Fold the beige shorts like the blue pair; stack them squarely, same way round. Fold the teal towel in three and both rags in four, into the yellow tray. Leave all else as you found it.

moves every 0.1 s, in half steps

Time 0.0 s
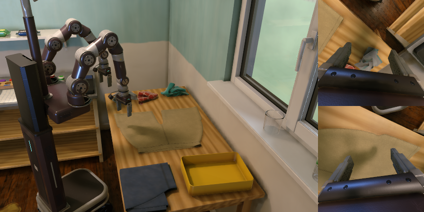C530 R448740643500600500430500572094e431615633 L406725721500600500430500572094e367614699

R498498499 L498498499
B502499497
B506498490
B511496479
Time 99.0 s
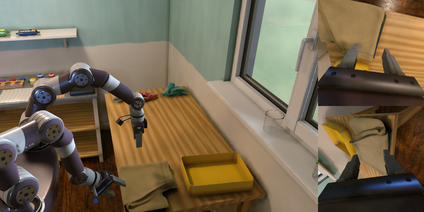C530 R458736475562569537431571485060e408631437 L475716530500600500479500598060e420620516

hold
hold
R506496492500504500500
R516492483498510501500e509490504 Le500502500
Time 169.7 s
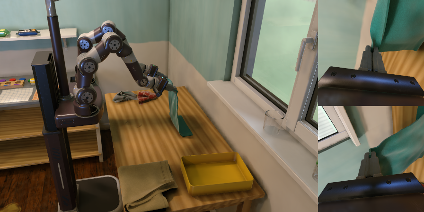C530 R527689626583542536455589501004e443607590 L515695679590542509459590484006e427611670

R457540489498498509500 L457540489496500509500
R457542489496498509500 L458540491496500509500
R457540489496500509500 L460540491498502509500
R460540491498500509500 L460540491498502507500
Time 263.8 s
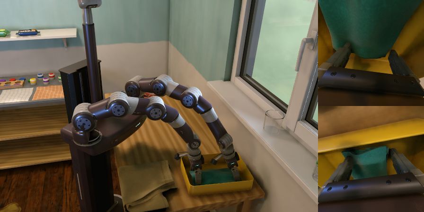C530 R552769526513599499488503599094e496661521 L603768532534594504488500599094e540664553

hold
R495504504 L497502503
L497500505
R493504506 L496500507
R494504510 L496502509
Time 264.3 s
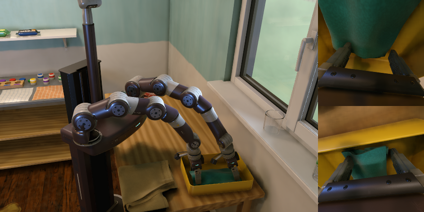C530 R551769526513599499488503599094e496661522 L603768533534594504488500599094e540664554

R495504512 L495502512
R493504512 L494500514
R493504512 L494500516
R493504512 L496502516
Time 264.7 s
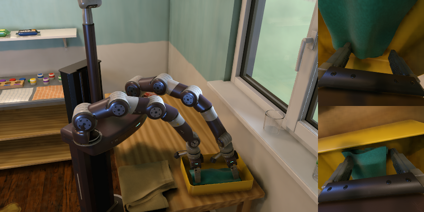C530 R551769528513599499488503599094e495661523 L602768535534594504488500599094e541663555

R495504512 L496502516
R494504510 L495500518
R494504510 L495500518
R494504510 L496500514
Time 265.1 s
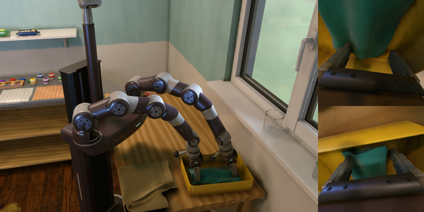C530 R551769531513599499488503599094e495661524 L602768539534594504488500599094e541661557

R494504508 L495502512
L496502509
R495504504
L497500503
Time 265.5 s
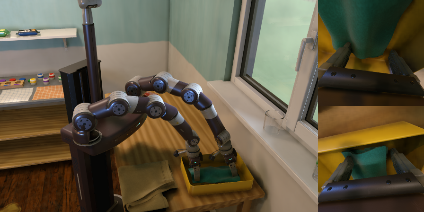C530 R551769531513599499488503599094e495661525 L602768540534594504488500599094e541661558

hold
hold
R496498501 L496496501
R496492501502500499497 L496488501501500502497
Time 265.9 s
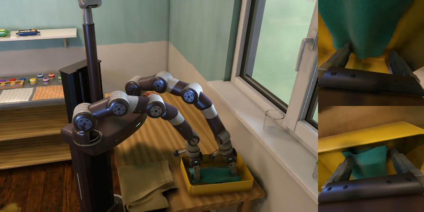C530 R551769532513599499488503599094e495661525 L602767540534594504488500599094e541660558

R496484499 L498480501
R496476499502500501493 L498474501502500499492
R496474499505500503500 L498474499504500501500
R497476497507502502490 L496476495505498503490
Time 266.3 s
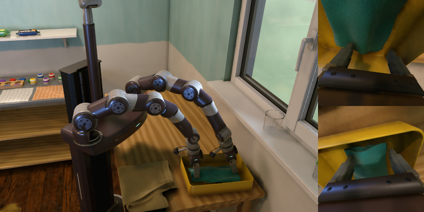C530 R550764532512599501488500599076e495657524 L602763540533594506488498599075e541657558

R501476487509504504500 L496480485507498504500
R502480479512504505490 L495482474509500504489
R503484472514506506500 L495486468511500503500
R502488470512506507492 L496488466511500503494
